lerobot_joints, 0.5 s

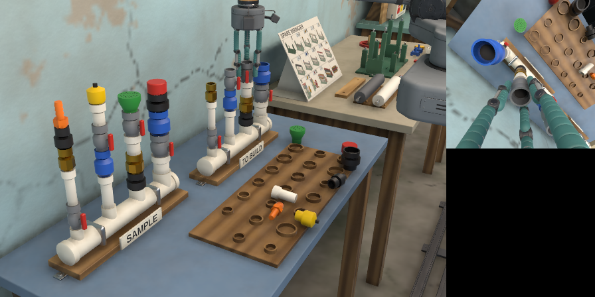R joints 53 -53 74 23 -149 -100 121, 675 -125 1036, 0 0 -100, -100 0 0, 43. Torso joints 905. Base. Camera -55 1245 1504, 46 -78 -43, -86 -51 0
{"j1.pos": 52.9, "j2.pos": -53.0, "j3.pos": 74.4, "j4.pos": 23.0, "j5.pos": -149.4, "j6.pos": -99.6, "j7.pos": 120.6, "grip.pos": 33, "t1.pos": 905.3, "forward.pos": 0.0, "left.pos": 0.0, "turn_left.pos": 0.0}

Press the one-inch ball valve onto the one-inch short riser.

{"j1.pos": 52.6, "j2.pos": -52.6, "j3.pos": 73.2, "j4.pos": 23.6, "j5.pos": -149.1, "j6.pos": -100.3, "j7.pos": 120.8, "grip.pos": 26, "t1.pos": 905.4, "forward.pos": 0.0, "left.pos": 0.1, "turn_left.pos": 0.0}
